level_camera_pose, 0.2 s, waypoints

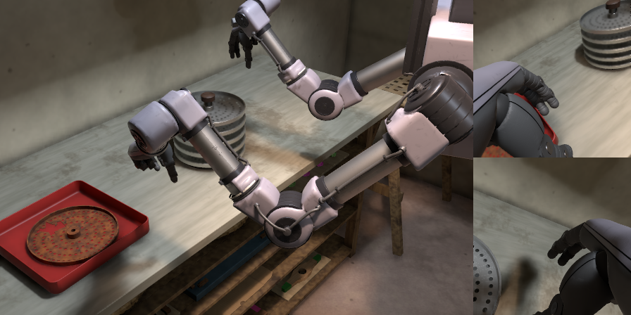R 11 595 1536, 0 100 0, -42 0 91, 75, tips 15 2 124, 25 92 125, 5 92 125, -11 40 66, -27 37 60. L -161 655 1013, 23 96 18, 56 2 -83, 49, tips 15 -15 124, 23 -79 125, 5 -78 125, -11 -40 66, -27 -37 59. Base. Camera 866, 0 52 85, 100 1 0
R503649634500600500458500591075t500500500i500500500m500500500r500500500l500500500 L460664503523596518556502417049t500500500i500500500m500500500r500500500l500500500 B500500500

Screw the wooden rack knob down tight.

done
